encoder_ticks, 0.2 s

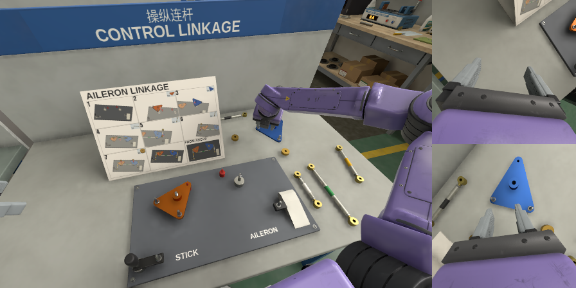R joints 135 54 33 99 59 74 64, 590 -414 71, 38 -34 -86, -67 -74 -1, 46. L joints 136 88 57 107 -41 -89 173, 492 367 149, 32 -42 -85, -79 -61 0, 94. Torso joints 685. Base. Head -20 46. Camera 126 -28 543, 65 -24 -72, -34 -94 0
3585,2662,2426,3177,2722,2892,2774,46,3597,3049,2694,3269,1578,1034,4017,94,685,0,0,2048,1818,2569

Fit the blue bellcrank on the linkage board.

3539,2621,2433,3072,2746,2928,2816,46,3597,3049,2694,3269,1578,1034,4017,94,685,0,0,2048,1819,2569
